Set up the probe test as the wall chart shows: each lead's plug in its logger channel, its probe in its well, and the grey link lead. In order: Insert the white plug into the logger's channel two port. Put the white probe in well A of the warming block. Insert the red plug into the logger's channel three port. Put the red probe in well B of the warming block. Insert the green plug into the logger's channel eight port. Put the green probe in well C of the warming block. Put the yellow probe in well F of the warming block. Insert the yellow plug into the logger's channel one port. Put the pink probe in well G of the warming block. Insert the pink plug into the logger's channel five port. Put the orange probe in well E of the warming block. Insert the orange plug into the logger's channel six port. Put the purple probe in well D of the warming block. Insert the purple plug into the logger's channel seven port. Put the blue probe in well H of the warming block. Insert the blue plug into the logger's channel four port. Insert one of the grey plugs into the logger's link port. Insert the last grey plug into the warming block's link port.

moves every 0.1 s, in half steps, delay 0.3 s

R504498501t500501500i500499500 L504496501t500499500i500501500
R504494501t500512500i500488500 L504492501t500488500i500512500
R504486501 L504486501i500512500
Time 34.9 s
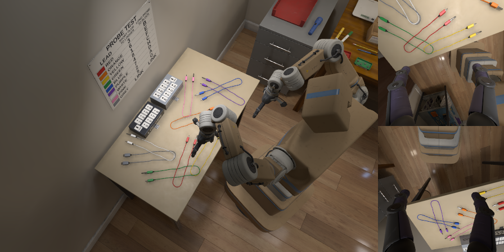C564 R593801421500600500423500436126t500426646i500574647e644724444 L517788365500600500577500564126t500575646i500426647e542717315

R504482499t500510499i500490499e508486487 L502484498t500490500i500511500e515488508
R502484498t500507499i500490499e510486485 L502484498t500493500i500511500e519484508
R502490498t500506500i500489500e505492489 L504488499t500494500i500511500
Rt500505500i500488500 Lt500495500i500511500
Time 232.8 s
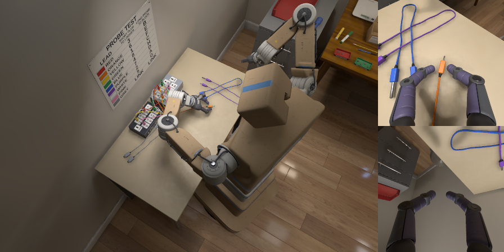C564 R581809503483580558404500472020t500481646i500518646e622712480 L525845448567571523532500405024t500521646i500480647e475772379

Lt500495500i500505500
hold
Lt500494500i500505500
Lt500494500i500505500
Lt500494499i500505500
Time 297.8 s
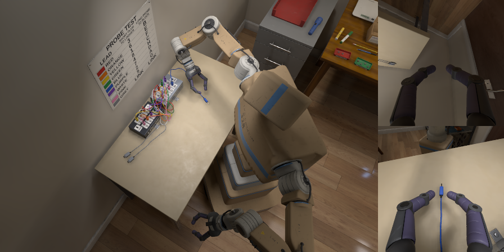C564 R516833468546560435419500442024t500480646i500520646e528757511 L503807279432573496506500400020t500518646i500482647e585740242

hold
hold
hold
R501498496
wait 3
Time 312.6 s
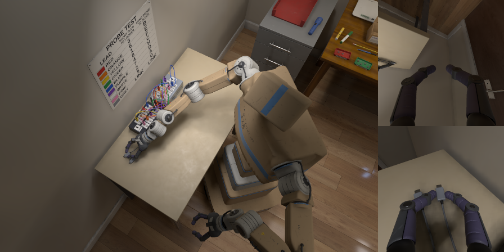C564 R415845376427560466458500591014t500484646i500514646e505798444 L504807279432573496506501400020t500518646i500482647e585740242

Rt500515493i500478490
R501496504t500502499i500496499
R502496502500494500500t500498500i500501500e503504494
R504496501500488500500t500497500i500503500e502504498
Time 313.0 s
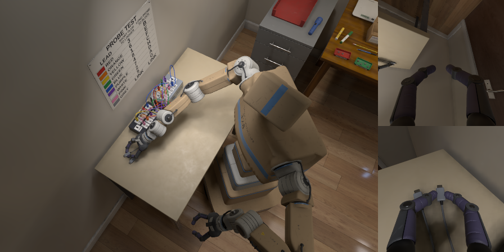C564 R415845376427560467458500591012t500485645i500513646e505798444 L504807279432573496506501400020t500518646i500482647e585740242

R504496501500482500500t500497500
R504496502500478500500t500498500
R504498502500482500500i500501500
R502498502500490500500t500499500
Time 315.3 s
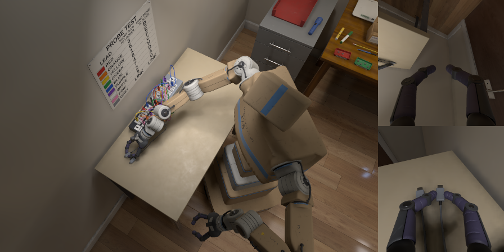C564 R416843376434560456444499583011t500484645i500512646e504797446 L503807279432573496506501400020t500518646i500482647e585740242

R510430532543444542500t500515494i500479490
R510442532545440544500t500518492i500475487e485450557
R510446534547440546500t500520491i500472485e485446553
R510452534547442546500t500522489i500469482
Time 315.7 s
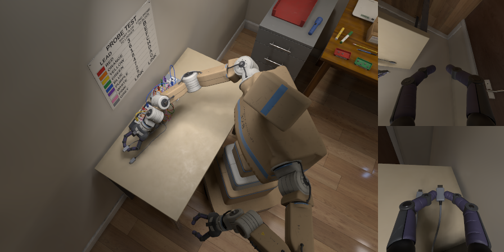C564 R417827380434557451429474565012t500484645i500513646e502793455 L504807279432573496506501400020t500518646i500482647e585740242

R510456532549440545500t500524487i500466479
R510458534549440545500
R512462534549440545500t500524488i500466480
R512468534549442545500
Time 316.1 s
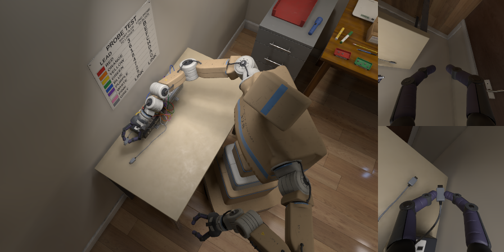C564 R419817386438554443427434517011t500485645i500513646e500783467 L504807279432573496506501400020t500518646i500482647e585740242

R510470534547442544500
R510474535547440544500
R510476535549438545500
R512482534547440542500
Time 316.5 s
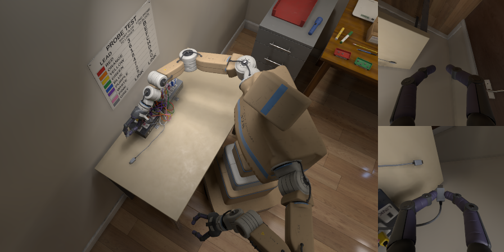C564 R421811392446557438456418463011t500485645i500513646e499773474 L504807279432573496506501400020t500518646i500482647e585740242

R512486534547438542500
R512492534547436540500
R512496534546436538500e491450489
R512504534544436538500
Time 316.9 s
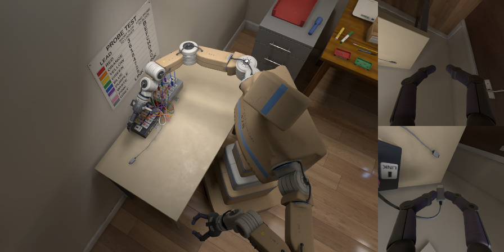C564 R423807399455563437505431428011t500485645i500513646e499764477 L504807279432573496506501400020t500518646i500482647e585740242

R512510534542434536500
R510520530540434533500
R509530527537440529500
R508550519526456521500
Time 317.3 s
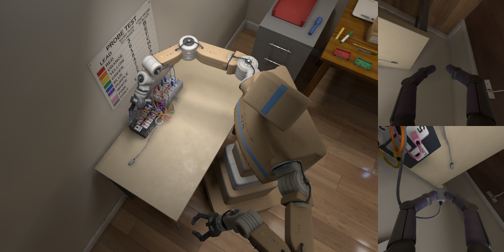C564 R426808406465572440556465425011t500485645i500513646e499755477 L504807279432573496506500400020t500518646i500482647e585740242

R506562513513476512500
R505560507506492503500t500521490i500468482
R504544502t500515494i500476489
R504530501t500510496i500483493
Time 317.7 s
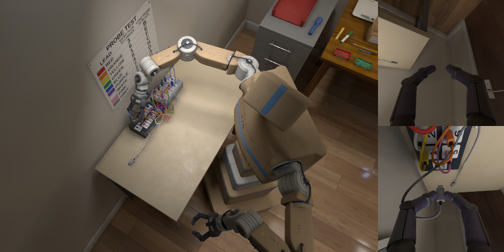C564 R427817411473579445584492447011t500485645i500513646e497752473 L504807279432573496506501400020t500518646i500482647e585740242

R504518501
R502508500500500502500
R502502502
hold
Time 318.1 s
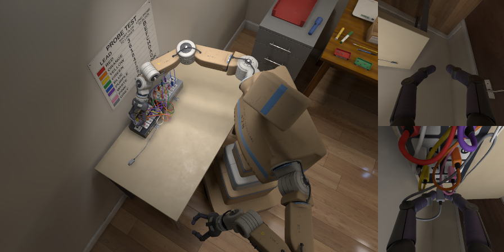C564 R427825412474580446585493448012t500484646i500513646e496757472 L503807279432573496506500400020t500518646i500482647e585740242

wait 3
R504498501
hold
R504498502
R504496502
hold
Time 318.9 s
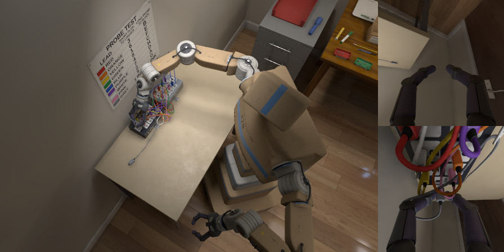C564 R427827412473580446585494448012t500484646i500513646e497758472 L504807279432573496506501400020t500518646i500482647e585740242

hold
R500502502
R499506504
R500506502
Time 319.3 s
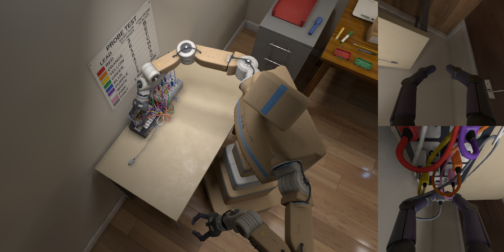C564 R427827412473579446585494448012t500484646i500513646e497758473 L504807279432573496506500400020t500518646i500482647e585740242

R502504502
R502506500
R504508502
R504510501
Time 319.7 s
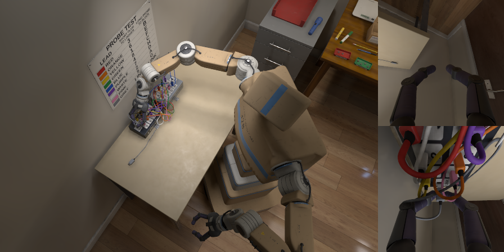C564 R427828412473579446585494449012t500484646i500513646e496758472 L504807279432573496506500400020t500518646i500482647e585740242

R502510500
R502508500t500513495i500481492
Rt500515494i500478490
Rt500518492i500474487
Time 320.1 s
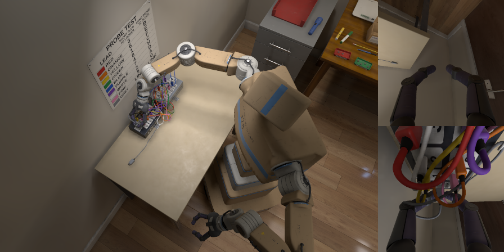C564 R427830412473579445585494448012t500484646i500513646e496760472 L504807279432573496506500400020t500518646i500482647e585740242

Rt500520491i500471485
Rt500523488i500467480
R504508502t500524488i500465479
R504512501
R504514501
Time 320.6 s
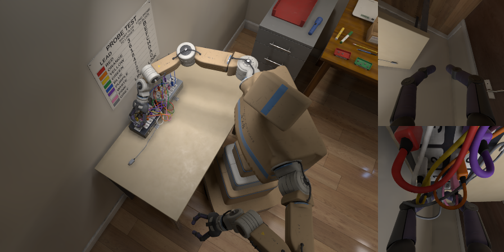C564 R427830412473579445585494448012t500485645i500513646e496760472 L504807279432573496506501400020t500518646i500482647e585740242

R504516501
R504518501
R506520501
hold
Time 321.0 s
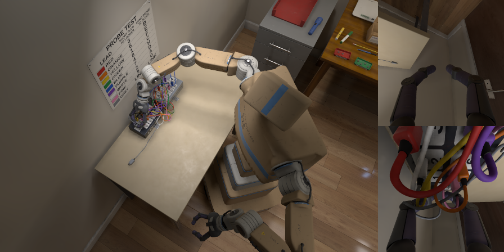C564 R427831412472579445585494448011t500485645i500513646e496761472 L504807279432573496506501400020t500518646i500482647e585740242

hold
R504512501
hold
hold
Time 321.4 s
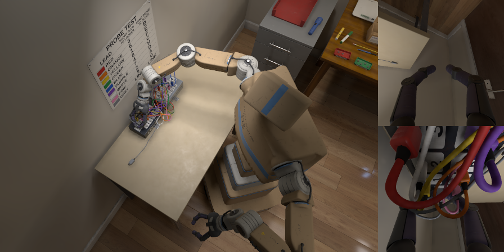C564 R427832412472579445585494448011t500485645i500513646e496761472 L504807279432573496506501400020t500518646i500482647e585740242

R504504501i500466480
R502498500500500500500t500517493i500474487
R502498500t500504498i500493496
R504496501t500495501i500506501
R505490505t500493501i500508501
R509480511t500493501i500508501
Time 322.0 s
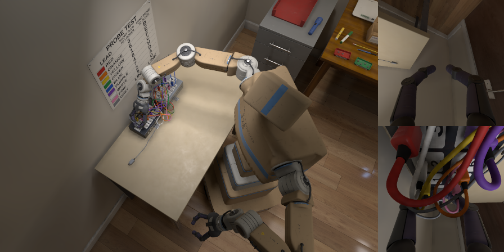C564 R427832412472579445585494448012t500485645i500513646e496761472 L503807279432573496506501400020t500518646i500482647e585740242

R514464520i500505501
R521452527t500499500i500501500
R524446531t500501500
R526446530
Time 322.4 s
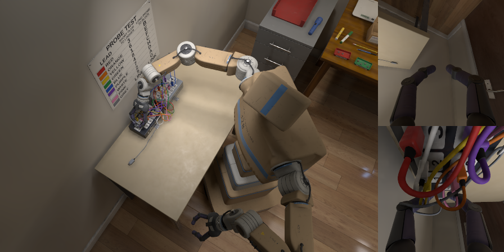C564 R427830414472579445585494448027t500478646i500521647e497760474 L503807279432573496506501400020t500518646i500482647e585740242

R527446528t500502500
R527448526
R524458519
R519472512e509480511
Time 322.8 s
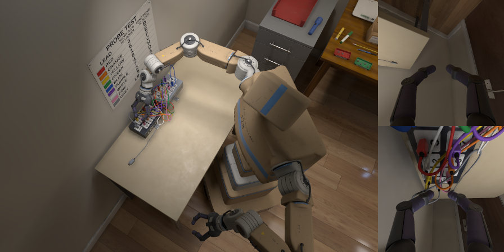C564 R432819419472579445585495448027t500478646i500522647e501755482 L504807279432573496506501400020t500518646i500482647e585740242

R509486505
hold
hold
hold
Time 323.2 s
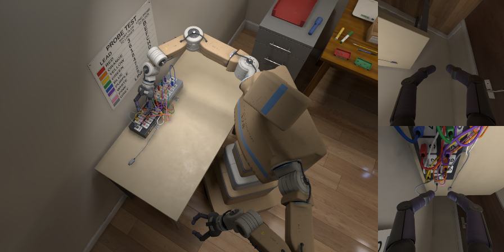C564 R436812423472579445585494448026t500479646i500521647e504751488 L504807279432573496506500400020t500518646i500482647e585740242

R508496485498504498500t500498500i500502500
R512496467495512493500
R516496454486528484500t500498500
R517496448479544477500
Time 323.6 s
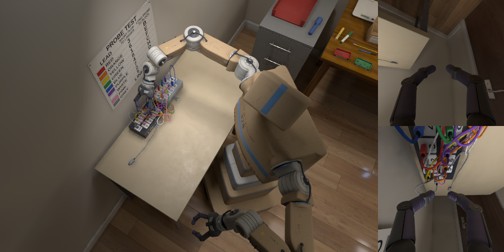C564 R436812423472579445585494448026t500479646i500521647e505750488 L503807279432573496506500400020t500518646i500482647e585740242

R517498448473554472500
R517500446470556468500
R513500447466556465500
R511502447464558463500
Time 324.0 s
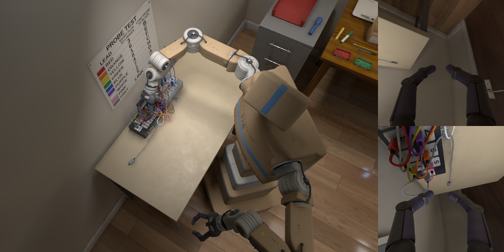C564 R439811413469576444569477431030t500477646i500523647e504753487 L503807279432573496506500400020t500518646i500482647e585740242

R507504448463558461500
R504506450461558459500
R500510454459560457500e491530479
R498512453459560455500
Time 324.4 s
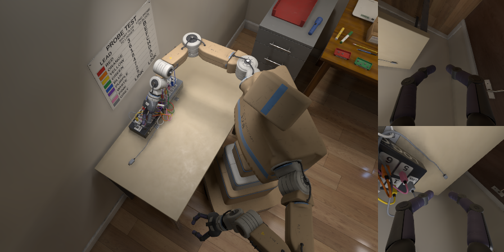C564 R441812401463571440526446420030t500476646i500523647e503759485 L504807279432573496506500400020t500518646i500482647e585740242

R495512457459558455500
R493514461458558452500
R489516462456558452500
R486516466458556452500
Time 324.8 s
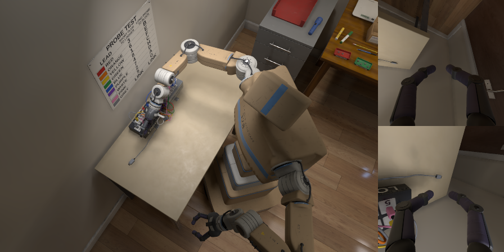C564 R440815391459566437473425439030t500476646i500523647e501765481 L504807279432573496506500400020t500518646i500482647e585740242

R484518468458556450500
R482520469458556448500
R481522471458554450500
R479524473460554451500e497530459
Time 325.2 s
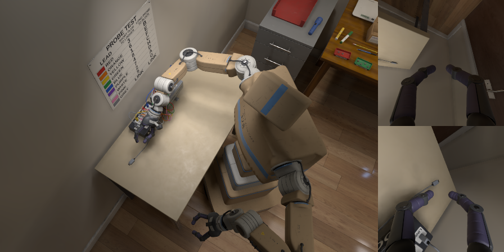C564 R437818383454561435430430484030t500476646i500523647e500773475 L504807279432573496506500400020t500518646i500482647e585740242

R479526475460556449500
R478526479462554451500
R480528483467544458500
R482528486476534467500
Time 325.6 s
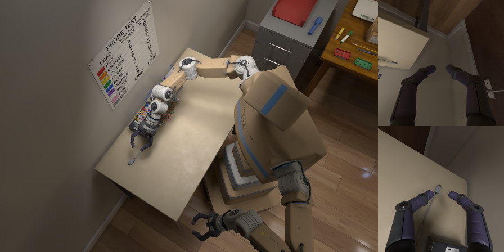C564 R432824376451560436413464533030t500476646i500523647e499781467 L504807279432573496506500400020t500518646i500482647e585740242

R489526491486520482500
R495520495
R498512500
hold
